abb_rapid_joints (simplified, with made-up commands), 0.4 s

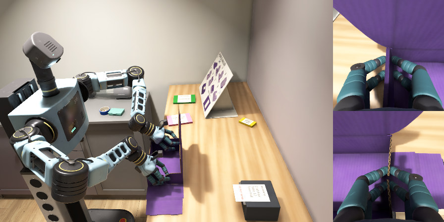R joints 93 42 -114 121 -138 67 2, 495 -116 881, 58 3 -81, 6 -100 0, 0, tips 19 -5 129, 19 7 130, -19 6 130, -19 -7 130. L joints 87 34 -113 117 -155 79 15, 528 105 890, 76 8 -65, 9 -100 -2, 6, tips 18 12 128, 19 -10 128, -19 -10 128, -19 17 129. Torso joints 680. Base. Camera 643 -847 1643, -13 85 -51, 99 9 -9
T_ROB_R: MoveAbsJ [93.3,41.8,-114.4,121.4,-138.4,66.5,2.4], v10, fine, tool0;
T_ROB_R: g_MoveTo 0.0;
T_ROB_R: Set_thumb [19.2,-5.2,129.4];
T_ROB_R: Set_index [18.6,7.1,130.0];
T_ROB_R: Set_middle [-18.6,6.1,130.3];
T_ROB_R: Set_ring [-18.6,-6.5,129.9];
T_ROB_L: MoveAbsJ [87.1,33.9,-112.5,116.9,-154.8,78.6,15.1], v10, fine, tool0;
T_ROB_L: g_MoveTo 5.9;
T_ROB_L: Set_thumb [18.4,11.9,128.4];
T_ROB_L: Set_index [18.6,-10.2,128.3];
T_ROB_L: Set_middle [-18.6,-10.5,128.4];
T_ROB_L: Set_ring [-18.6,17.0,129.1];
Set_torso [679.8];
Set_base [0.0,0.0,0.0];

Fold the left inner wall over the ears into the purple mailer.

T_ROB_R: MoveAbsJ [93.0,41.6,-114.6,120.7,-137.8,66.1,2.1], v10, fine, tool0;
T_ROB_R: Set_thumb [18.9,15.2,117.1];
T_ROB_R: Set_index [18.6,-25.8,107.1];
T_ROB_R: Set_middle [-18.6,-25.8,106.4];
T_ROB_R: Set_ring [-18.6,25.4,106.9];
T_ROB_L: MoveAbsJ [87.0,33.9,-112.7,117.1,-155.4,78.5,15.4], v10, fine, tool0;
T_ROB_L: g_MoveTo 0.0;
T_ROB_L: Set_thumb [18.4,-2.7,121.3];
T_ROB_L: Set_index [18.6,13.4,114.7];
T_ROB_L: Set_middle [-18.6,13.2,114.3];
T_ROB_L: Set_ring [-18.6,-4.9,118.9];
